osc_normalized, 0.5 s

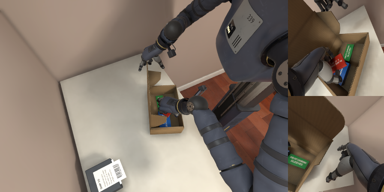R 374 -110 168, -11 -1 -99, 99 4 -11, 72, tips 15 -12 123, 15 105 124, 6 43 74, -10 40 66, -22 39 59. L 299 87 87, 1 -1 -100, -80 60 -1, 28, tips 16 -18 107, 16 -76 108, 6 -45 62, -10 -43 56, -22 -42 51. Base. Camera 411 423 776, 0 -52 -85, -100 1 0

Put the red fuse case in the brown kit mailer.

[0.000, 0.000, 0.000, 0.000, 0.000, 0.000, -0.49, 0.000, 0.000, 0.000, 0.000, 0.000, 0.000, 0.000, 0.000, 0.000, 0.000, 0.000, 0.000, 0.000, 0.000, 0.000, 0.019, 0.002, -0.342, 0.000, 0.000, 0.000, 0.74, 0.000, 0.000, 0.000, 0.000, 0.000, 0.000, 0.000, 0.000, 0.000, 0.000, 0.000, 0.000, 0.000, 0.000, 0.000, 0.000, 0.000, 0.000]
